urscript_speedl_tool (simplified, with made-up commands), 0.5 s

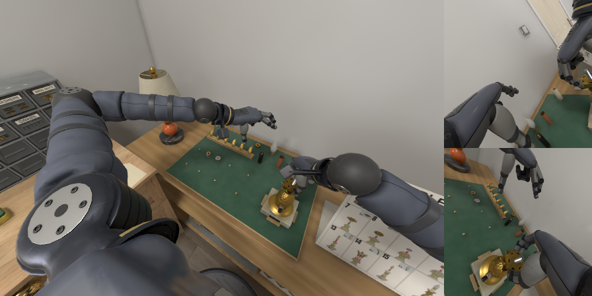R 222 421 265, 1 100 0, 6 0 100, 40, tips 16 19 124, 23 75 125, 7 74 125, -10 43 56, -22 41 51. L 134 366 436, 48 87 13, -84 50 -23, 96, tips 15 13 123, 24 -105 125, 6 -106 126, -10 -40 66, -21 -39 59. Base. Camera 612, 0 71 70, 100 0 0

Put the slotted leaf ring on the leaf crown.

right: speedl(in_tool([0.000, 0.001, -0.007, 0.00, 0.00, 0.00]), a=5)
right: rq_move(131)
right: set_thumb([-0.002, -0.035, 0.006])
right: set_index([0.002, 0.022, 0.003])
right: set_middle([0.001, 0.022, 0.003])
right: set_ring([0.000, 0.000, 0.000])
right: set_little([0.000, 0.000, 0.000])
left: speedl(in_tool([-0.047, 0.076, 0.027, -0.12, -0.02, -0.02]), a=5)
left: rq_move(81)
left: set_thumb([0.000, -0.046, 0.004])
left: set_index([-0.001, 0.036, 0.002])
left: set_middle([0.000, 0.041, 0.000])
left: set_ring([0.000, 0.000, 0.000])
left: set_little([0.000, 0.000, 0.000])
set_base([0.000, 0.000, 0.000])
